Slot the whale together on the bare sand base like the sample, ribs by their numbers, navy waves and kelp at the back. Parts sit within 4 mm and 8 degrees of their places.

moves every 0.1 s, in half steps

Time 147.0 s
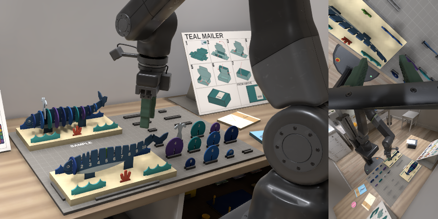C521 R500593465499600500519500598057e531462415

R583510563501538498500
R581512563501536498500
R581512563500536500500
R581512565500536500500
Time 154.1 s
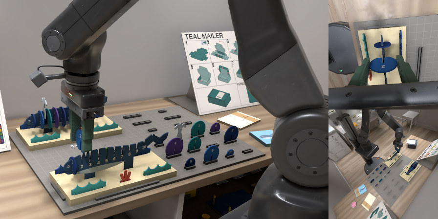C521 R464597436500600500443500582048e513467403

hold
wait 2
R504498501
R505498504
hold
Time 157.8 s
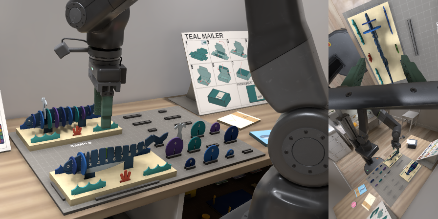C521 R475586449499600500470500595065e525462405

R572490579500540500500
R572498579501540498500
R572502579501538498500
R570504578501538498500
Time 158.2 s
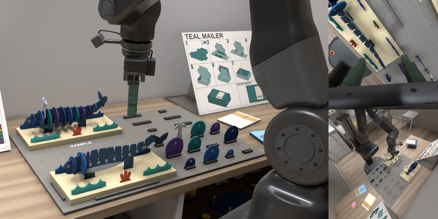C521 R491585465500600500499500600065e530461412

R572506579500540500500
R572506579502540501500
R572506579503538499500
R571506576501538498500
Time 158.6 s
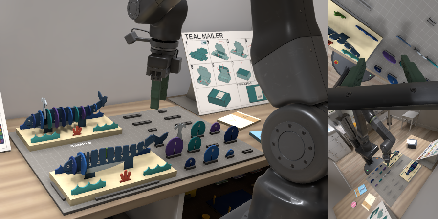C521 R506586482500600500528500596065e534463422

R571508576500538500500
R571512576500538500500
R571516576503540499500
R569522576503540499500
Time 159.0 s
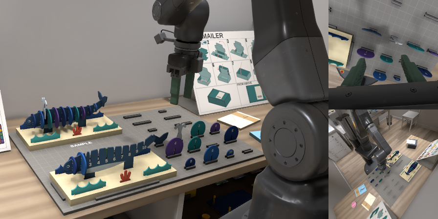C521 R521589499500600500554501584065e538467433

R566532573500538500500
R560546564500538500500
R549560553501536498500
R534562533503530499500
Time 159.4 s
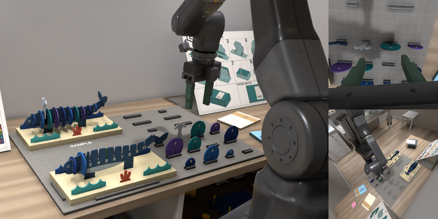C521 R534599513500600499576501565065e541475448

R518556516503522499500
R508536502502512501500
R501514498
hold
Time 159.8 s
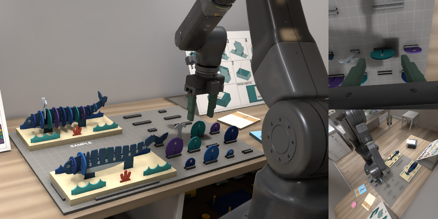C521 R537607516499600500582500557065e541480454

R499498497
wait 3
R499498496
R497498495
hold
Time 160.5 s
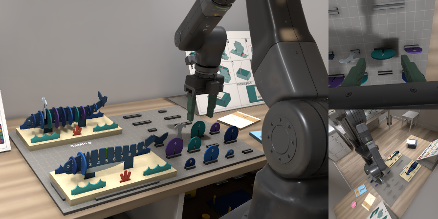C521 R536607516499600500582500557065e540480453

hold
hold
R501520498
R501542498
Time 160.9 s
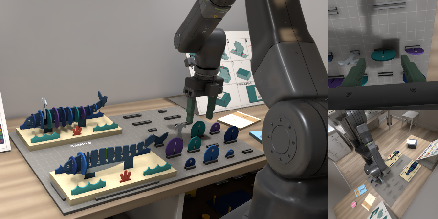C521 R536610515500600500582500557065e540480454

R501550498
R501542498
R501526498
R501512496
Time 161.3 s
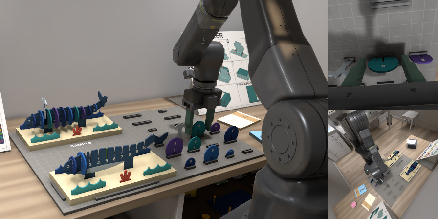C521 R536618516499600500582500557065e538486459

hold
R501500498
R498500499500500500483
hold
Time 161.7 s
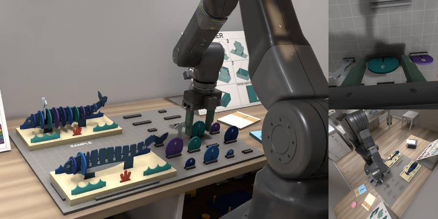C521 R536619516499600500582500557065e538486460

hold
R501498496
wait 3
R501498498500500500493
R501498498500500500504
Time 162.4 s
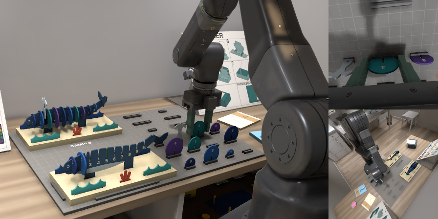C521 R536619516499600500582500557053e538486460

hold
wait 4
R501474498501494498500
R499446496501488498500
R494420492500476500500
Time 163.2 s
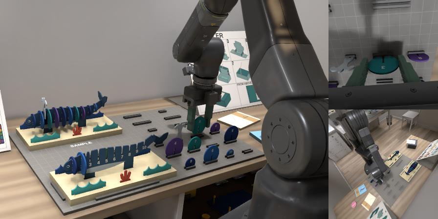C521 R536613516500600500579500561054e539483457

R488408484500466500500
R471416464500462500500
R451434441500460500500
R438454429500460500500
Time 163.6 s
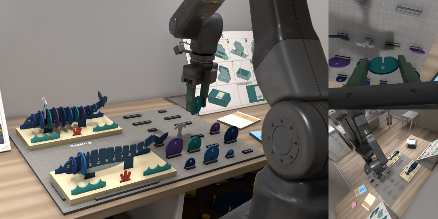C521 R530597509500600501560500580054e539472443

R434468423500460500500
R432480421498460499500
R431486418497460501500
R431490418499462502500
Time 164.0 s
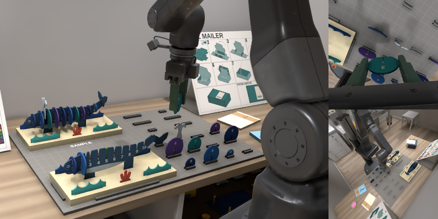C521 R515592492500600500534500594054e535467431

R431492418500462500500
R431492418500460500500
R430490420499460502500
R432490421499460502500
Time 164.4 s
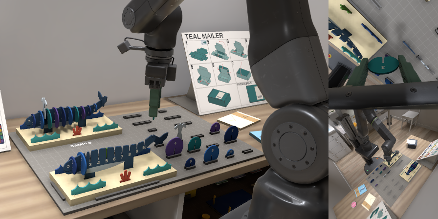C521 R500590475500600501505499600054e531464420

R433492419500460500500
R431492418500460500500
R430492420497460501500
R432494421497462501500
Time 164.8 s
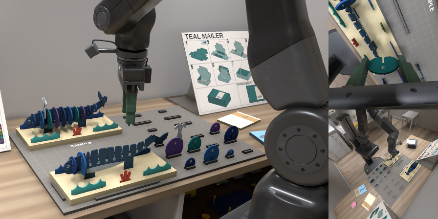C521 R485589458500600501476499597054e527462410

R432496421499462502500
R436508424500462500500
R443522432500464500500
R462536455497474501500
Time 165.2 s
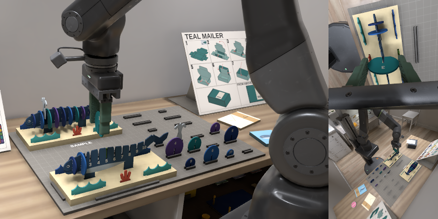C521 R471591442501600501450500586054e520463404

R480538477499482502500
R495526494
R501508498
hold
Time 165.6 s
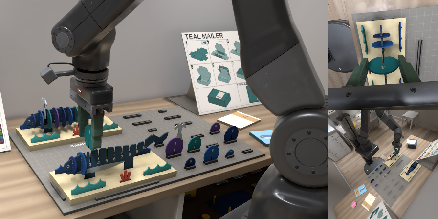C521 R468596439500600501443499582054e515466404

hold
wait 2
R504498501
hold
R504500501
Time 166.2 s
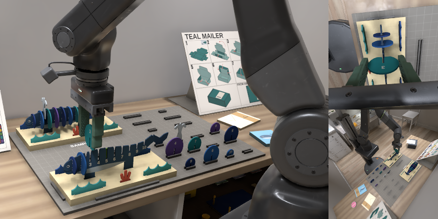C521 R468596439500600501443499582054e515466404

hold
hold
R502512501
R502528501
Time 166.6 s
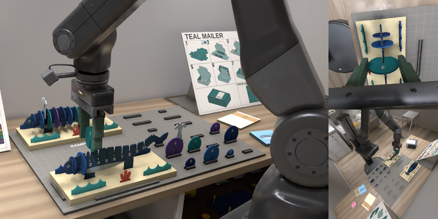C521 R469598440500600501443499582054e515466404

R502536501
R503534499
R503532499
R500530500
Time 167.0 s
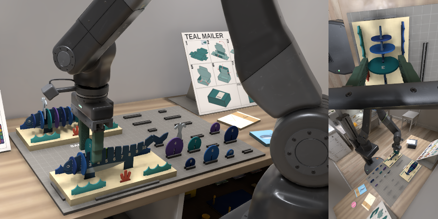C521 R469605440500600501443500582054e509469406

R502530501
R503528499
R503522499
R502514501
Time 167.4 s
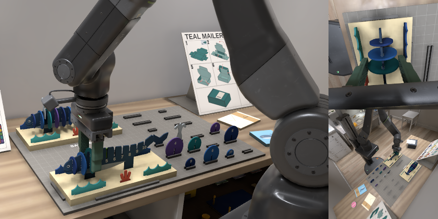C521 R469611440500600501443499582054e505472408

R502506501
hold
hold
R503500499500500500510
R503500499500500500508
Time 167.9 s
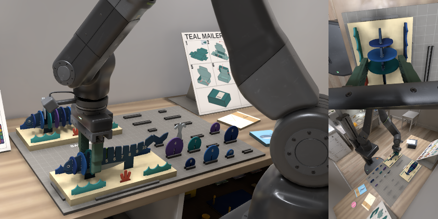C521 R469611440500600501443500582054e505473408

hold
hold
hold
hold
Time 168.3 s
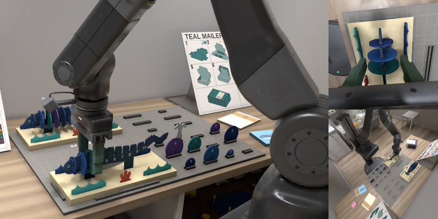C521 R469611439500600500443500582062e505473408

R502486501
R502464501
R504444501500506500500
R506432502500516500500
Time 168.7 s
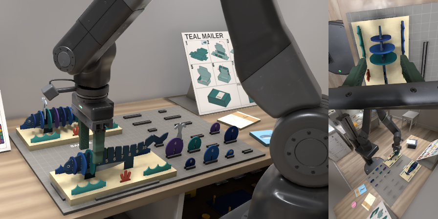C521 R469603440500600501446500584062e509470406

R512432508500526500504
R522438517500532500500
R532450526500536500500
R540462533500538500500
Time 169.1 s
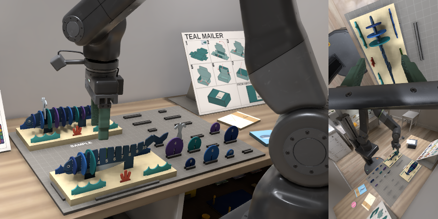C521 R474591444500600501468499595066e520463404

R547474538500538500500
R550482541500538500500
R552488543500538500500
R552494543500538500500
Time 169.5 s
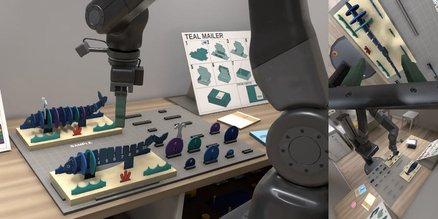C521 R484587453500600500496500600066e527461407

R552500543500538500500
R552502543500538500500
R552504543500536500500
R550506541500536500500
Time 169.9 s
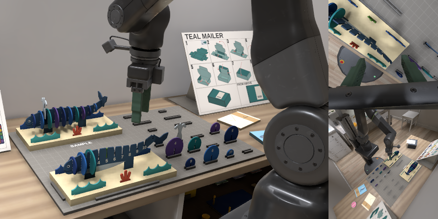C521 R495588462499600500523500597066e531461411

R550508541501538498500
R550510543501538498500
R550514543500538500500
R550518541502538501500
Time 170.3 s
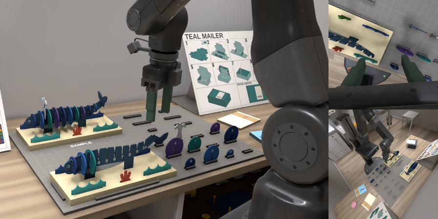C521 R506591471499600499550501587066e533462417

R549524538503536499500
R545530537501536498500
R540538533500538500500
R533544529500538500500
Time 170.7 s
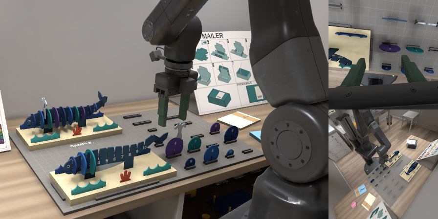C521 R515598479500600500572500570066e534465426

R526548518500534500500
R514546509500524500500
R508534502502514501500
R502514501503506499500
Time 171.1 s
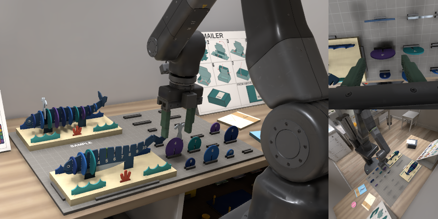C521 R518607481500600500582500557066e531470434

R501502498
R499498497500500500500
R501498498
hold
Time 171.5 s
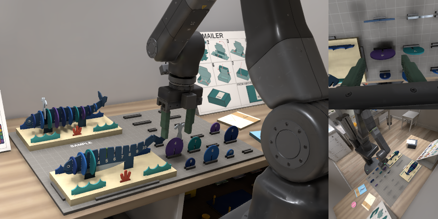C521 R518607481500600500582500557066e530470434

R501510498
R501532498
R501548498
R501548498
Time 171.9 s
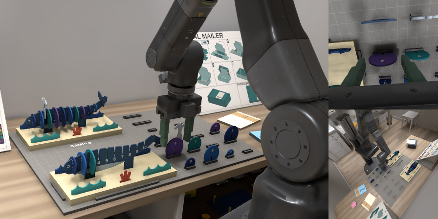C521 R518614481500600500582500557066e528473438

R501536498
R501520498
R501508498
hold
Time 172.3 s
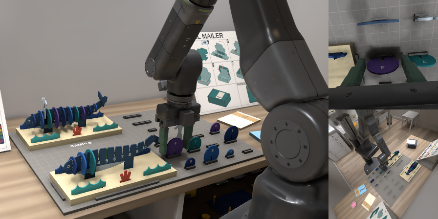C521 R517618481500600500582500557066e525476441

hold
R501498498500500500484
hold
R501500498
hold
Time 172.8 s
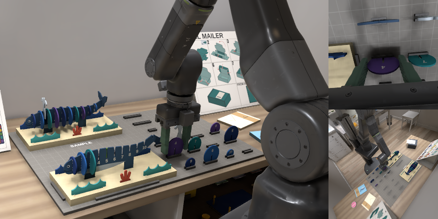C521 R517618481500600500582500557055e525477442

hold
hold
R501476498500498500494
R499452496500492500500
R496436492502480501500
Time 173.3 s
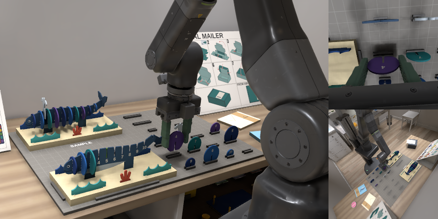C521 R517612481500600500579500561055e527474438

R491436489500468500500
R481440481500462500500
R474444475500460500500
R468450469500460500500
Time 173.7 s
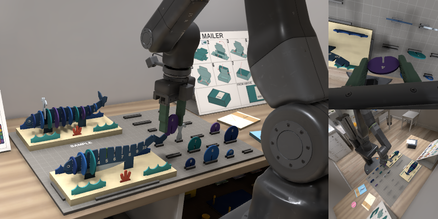C521 R513600477500600501559500580055e531466427

R463456465500460500500
R459462462500460500500
R458466460500462500500
R454470459498462499500
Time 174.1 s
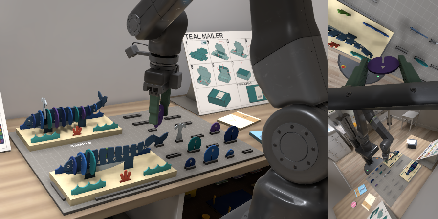C521 R504592469500600501534499594055e532462418

R452474458497460501500
R453478456499460502500
R453480456500460500500
R453482456500462500500
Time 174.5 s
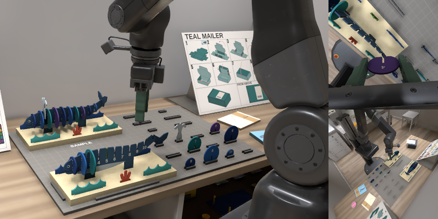C521 R493587460501600500505500600055e531461411

R452484458499462502500
R453488456499460502500
R451492454500460500500
R451500454500462500500
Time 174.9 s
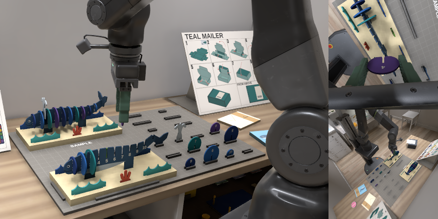C521 R482585451500600501476499597055e529460406

R453508456500462500500
R457522462499460502500
R464536468499462502500
R477544478500470500500
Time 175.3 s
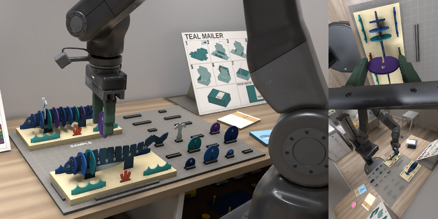C521 R473591443500600501450499586055e522462404

R490542491500478500500
R499526497499488502500
hold
R503498499500500500500
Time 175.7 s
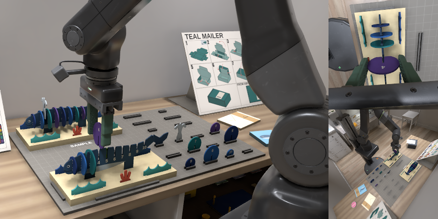C521 R473596442500600500443499582055e518465405

hold
hold
R500514500
R502528501
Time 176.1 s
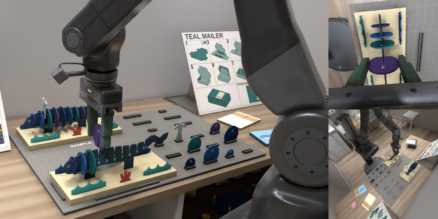C521 R473598442500600500443500582055e517465406

R503536499
R503536499
R503534499
R502532501
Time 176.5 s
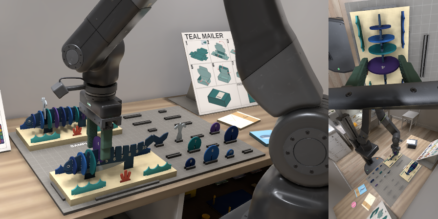C521 R473605442500600500443500582055e511469408

R503532499
R503530499
R503522499
R502514501
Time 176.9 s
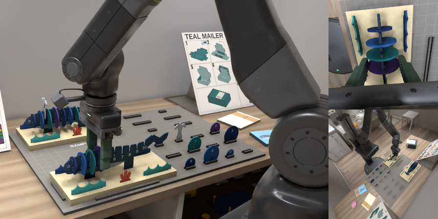C521 R473610442500600500443500582055e507472410

R502508501
hold
hold
R502498501
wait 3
R503498499500500500510
R503500499500500500509
hold
hold
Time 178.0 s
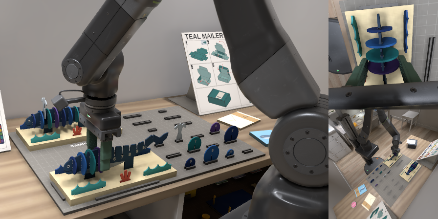C521 R473611442500600500443500582055e506472410

hold
hold
R502488501
R502466501
